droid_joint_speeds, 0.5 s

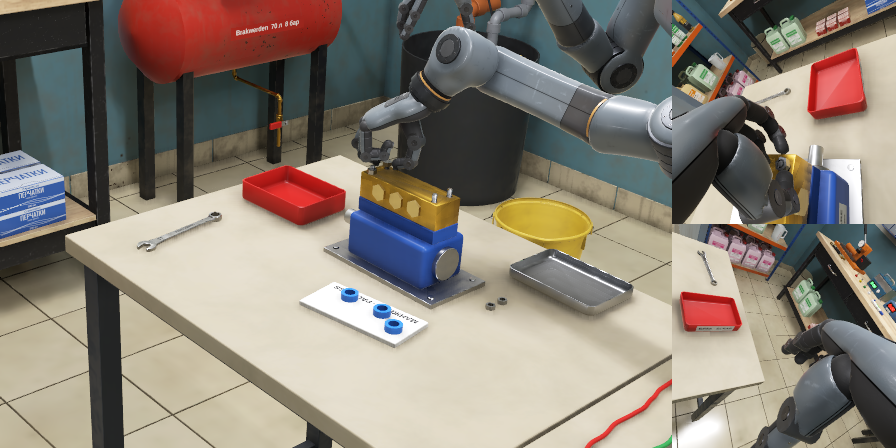R joints 10 10 -17 135 -1 -106 22, 480 -174 263, 0 0 -100, 100 0 0, 96, tips 17 -13 122, 29 106 123, 6 107 125, -18 107 121. L joints 24 51 -43 114 28 -66 47, 568 165 140, -1 0 -100, -98 20 1, 8, tips 17 -29 107, 25 -64 109, 6 -44 74, -13 -40 66. Torso joints 737. Base. Camera 633 1745 787, 0 -90 -43, -100 -3 5

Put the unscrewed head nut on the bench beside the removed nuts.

[0.00, 0.00, 0.00, 0.00, 0.00, -0.01, 0.00, 0.00, 0.000, 0.000, 0.000, 0.000, 0.000, 0.000, 0.000, 0.000, 0.000, 0.000, 0.000, 0.000, 0.14, 0.21, -0.05, -0.06, 0.66, 0.37, -0.84, 0.96, 0.001, -0.001, 0.000, -0.002, 0.012, 0.000, 0.000, 0.000, 0.000, 0.000, 0.000, 0.000, -0.002, 0.000, 0.000, 0.000]
